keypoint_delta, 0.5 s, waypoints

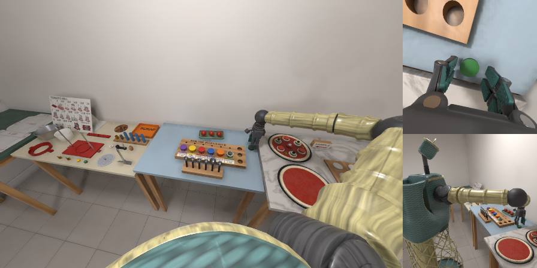R 366 693 681, -1 100 0, 18 0 98, 62. Base. Head -24 41. Camera 740, 0 66 75, 100 0 0

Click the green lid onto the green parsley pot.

R502503501500500500502500500 B500500500
